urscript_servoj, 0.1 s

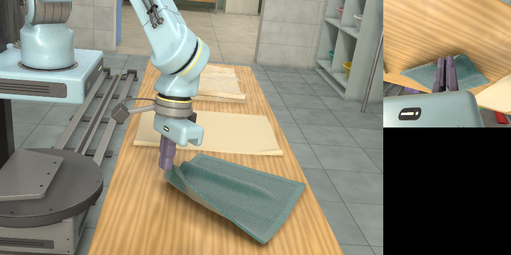R joints 55 58 1 70 -27 56 -91, 424 -552 67, -6 -15 -99, -50 86 -10, 2. Torso joints 293. Camera 433 -1265 439, 4 92 -39, 100 -1 8
servoj([0.9593, 1.0153, 0.0227, 1.2175, -0.4680, 0.9726, -1.5962])
rq_move(246)
set_torso([0.293])

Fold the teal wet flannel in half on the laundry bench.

servoj([0.8078, 0.9382, -0.0871, 1.3882, -0.5731, 0.8177, -1.4792])
rq_move(255)
